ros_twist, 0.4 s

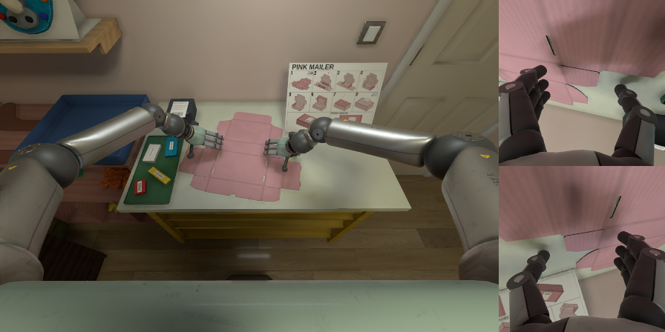R 673 -135 37, 51 15 -85, 7 97 22, 105, tips 0 -62 145, 23 61 146, 0 61 146, -23 61 146. L 724 183 39, 42 -33 -85, 29 93 -22, 106, tips 0 63 145, 23 -61 147, 0 -61 147, -23 -61 147. Base. Head 0 55. Camera 129 0 710, 57 0 -82, 0 -100 0

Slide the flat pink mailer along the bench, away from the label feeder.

right_twist: {linear: {x: -0.004, y: 0.001, z: -0.016}, angular: {x: 0.00, y: 0.00, z: 0.00}}
right_gripper: {position: 0.106}
right_thumb: {thumb_x: 0.000, thumb_y: 0.000, thumb_z: 0.000}
right_index: {index_x: 0.000, index_y: 0.000, index_z: 0.000}
right_middle: {middle_x: 0.000, middle_y: 0.000, middle_z: 0.000}
right_ring: {ring_x: 0.000, ring_y: 0.000, ring_z: 0.000}
left_twist: {linear: {x: -0.002, y: -0.001, z: -0.016}, angular: {x: 0.00, y: 0.00, z: 0.00}}
left_gripper: {position: 0.106}
left_thumb: {thumb_x: 0.000, thumb_y: 0.000, thumb_z: 0.000}
left_index: {index_x: 0.000, index_y: 0.000, index_z: 0.000}
left_middle: {middle_x: 0.000, middle_y: 0.000, middle_z: 0.000}
left_ring: {ring_x: 0.000, ring_y: 0.000, ring_z: 0.000}
cmd_vel: {linear: {x: 0.000, y: 0.000}, angular: {z: 0.000}}
head: {pan: 0.00, tilt: 0.00}
